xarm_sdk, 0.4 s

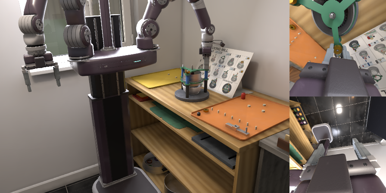R 273 -389 300, 0 0 -100, 0 -100 0, 94. L 125 558 192, 1 1 -100, -72 70 0, 27. Base. Camera 1229 -448 572, -83 42 -36, 47 88 -5
right.set_servo_cartesian([273.3, -389.3, 299.8, -180.0, 0.1, 0.0])
right.set_gripper_position(850)
left.set_servo_cartesian([124.7, 557.7, 191.5, 180.0, 0.5, -134.1])
left.set_gripper_position(246)
base.move(0.0, 0.0, 0.0)

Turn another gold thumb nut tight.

right.set_servo_cartesian([273.2, -389.0, 299.9, -179.9, 0.1, 0.0])
left.set_servo_cartesian([124.4, 557.5, 191.7, 179.4, 0.6, -163.4])
left.set_gripper_position(0)
